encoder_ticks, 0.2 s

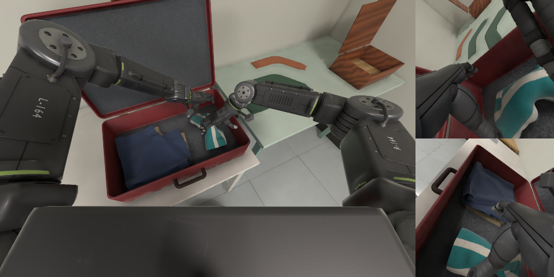R joints 72 35 -92 94 103 -58 -46, 452 -47 898, -10 -7 -99, -14 99 -6, 81, tips 13 -31 89, 18 110 90, 3 111 91, -11 111 88, -26 105 69. L joints 101 15 -142 83 69 -6 41, 584 33 882, 9 0 -100, -60 80 -5, 81, tips 13 31 89, 18 -110 90, 3 -110 91, -11 -111 88, -26 -106 69. Torso joints 762. Base. Head 0 60. Camera 122 0 1415, 50 0 -87, 0 -100 0
2872,2446,1006,3114,3222,1393,1523,81,13,-31,89,18,110,90,3,111,91,-11,111,88,-26,105,69,3194,2220,436,2996,2829,1983,2519,81,13,31,89,18,-110,90,3,-110,91,-11,-111,88,-26,-106,69,762,0,0,2048,2049,2731

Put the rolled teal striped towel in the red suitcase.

2861,2385,1000,3028,3256,1342,1407,81,13,-31,89,18,110,89,3,111,91,-11,110,88,-26,105,70,3174,2204,431,2961,2957,1995,2382,81,13,32,89,18,-110,89,4,-110,91,-11,-111,88,-26,-106,69,761,0,0,2048,2048,2731
